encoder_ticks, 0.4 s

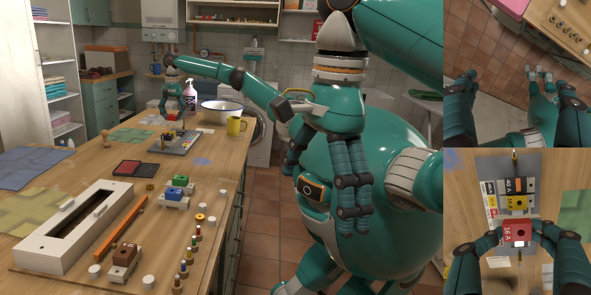R joints 105 106 -77 56 103 -99 4, 417 -682 133, -1 1 -100, 88 -47 -1, 39, tips 0 -28 145, 12 28 146, -12 28 146. L joints 148 94 -78 109 -53 115 -34, 369 295 292, 0 0 -100, 0 -100 0, 126, tips 0 75 145, 12 -74 147, -12 -74 147. Torso joints 391. Base. Camera 604 585 485, -30 -88 -36, -95 30 5
3238,3253,1172,2687,3215,919,2099,39,0,-28,145,12,28,146,-12,28,146,3728,3117,1162,3292,1447,3359,1660,126,0,75,145,12,-74,147,-12,-74,147,391,0,0,2048

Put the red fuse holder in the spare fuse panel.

3222,3258,1165,2702,3228,940,2102,24,0,-5,137,12,11,141,-12,9,141,3727,3116,1162,3292,1447,3359,1660,126,0,75,145,12,-74,147,-12,-74,147,391,0,0,2048
